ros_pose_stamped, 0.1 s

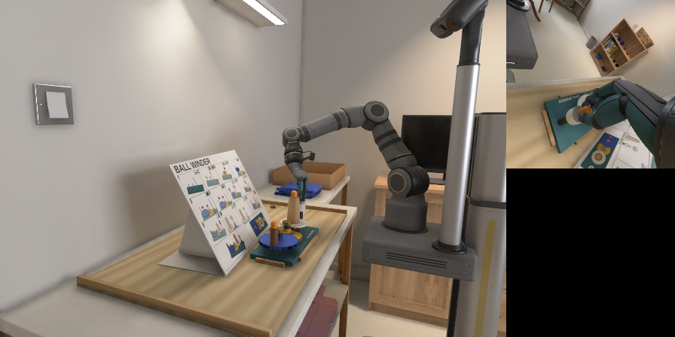R 379 186 131, 0 0 -100, -51 86 0, 9, tips 13 28 104, 21 50 106, 5 49 105. Base. Camera 68 1223 391, 42 -90 -15, -91 -42 1
pose: {position: {x: 0.3790, y: 0.1857, z: 0.1311}, orientation: {x: -0.267, y: 0.964, z: 0.000, w: 0.000}}
gripper: {position: 0.0087}
thumb: {thumb_x: 0.0133, thumb_y: 0.0284, thumb_z: 0.1043}
index: {index_x: 0.0206, index_y: 0.0504, index_z: 0.1055}
middle: {middle_x: 0.0046, middle_y: 0.0490, middle_z: 0.1048}
base: {forward: 0.0000, left: 0.0000, turn_left: 0.000}

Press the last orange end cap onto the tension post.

pose: {position: {x: 0.3788, y: 0.1848, z: 0.1279}, orientation: {x: -0.267, y: 0.964, z: 0.000, w: 0.001}}
gripper: {position: 0.0000}
thumb: {thumb_x: 0.0149, thumb_y: 0.0445, thumb_z: 0.0986}
index: {index_x: 0.0181, index_y: 0.0403, index_z: 0.1022}
middle: {middle_x: 0.0045, middle_y: 0.0420, middle_z: 0.1018}
